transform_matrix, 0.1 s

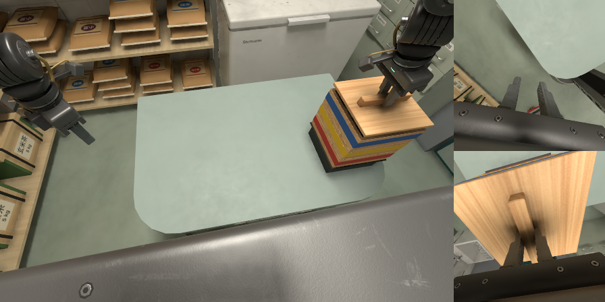R 430 -501 271, 0 -26 -97, 100 -1 0, 20. L 460 280 261, 0 -1 -100, -76 -64 0, 31. Camera 115 -12 687, 48 -9 -87, -18 -98 0
right matrix: 0.010 1.000 0.002 0.430 0.966 -0.009 -0.259 -0.501 -0.258 0.005 -0.966 0.271; gripper: 0.020
left matrix: 0.645 -0.764 0.003 0.460 -0.764 -0.645 -0.010 0.280 0.010 0.004 -1.000 0.261; gripper: 0.031

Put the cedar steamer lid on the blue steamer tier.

right matrix: 0.012 1.000 0.002 0.429 0.966 -0.011 -0.259 -0.501 -0.259 0.005 -0.966 0.268; gripper: 0.009
